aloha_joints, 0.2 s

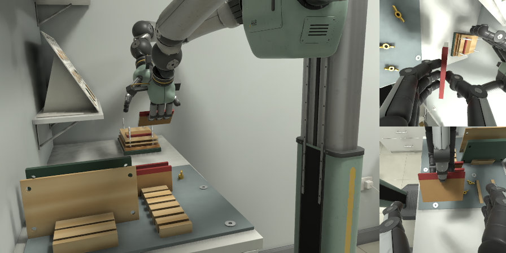R joints 63 65 -71 117 -59 14 138, 452 -147 1088, 0 66 -75, 100 4 4, 126, tips 0 -84 140, 23 82 142, 0 82 142, -23 82 142. L joints 90 33 -112 114 -26 1 -102, 451 -76 1075, 1 -70 -71, 2 -71 70, 3, tips 0 11 144, 23 -10 146, 0 -9 146, -23 -9 146. Torso joints 893. Base. Camera 640 908 1236, -28 -94 -21, -96 29 -3
[1.576, 0.568, -1.949, 1.982, -0.461, 0.016, -1.784, 0.02, 0.000, 0.011, 0.144, 0.023, -0.010, 0.146, 0.000, -0.009, 0.146, -0.023, -0.009, 0.146, 1.092, 1.130, -1.231, 2.046, -1.023, 0.242, 2.401, 1.00, 0.000, -0.084, 0.140, 0.023, 0.082, 0.142, 0.000, 0.082, 0.142, -0.023, 0.082, 0.142, 0.893, 0.000, 0.000, 0.000]

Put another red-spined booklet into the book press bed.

[1.566, 0.570, -1.946, 1.980, -0.447, 0.017, -1.790, 0.00, 0.000, -0.012, 0.130, 0.023, 0.003, 0.141, 0.000, 0.005, 0.140, -0.023, 0.005, 0.141, 1.083, 1.126, -1.224, 2.048, -1.012, 0.244, 2.446, 1.00, 0.000, -0.084, 0.140, 0.023, 0.081, 0.142, 0.000, 0.081, 0.142, -0.023, 0.082, 0.142, 0.893, 0.000, 0.000, 0.000]
